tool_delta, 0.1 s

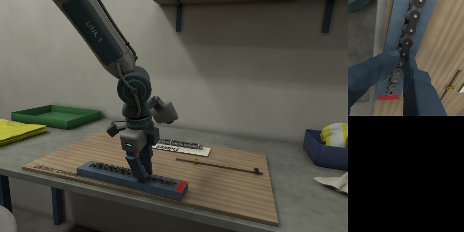R -65 291 593, 9 96 25, 33 -26 90, 13. Base. Camera 345, 1 22 98, 100 -5 0

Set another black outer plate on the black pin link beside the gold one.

R500500501500500500515 B500500500
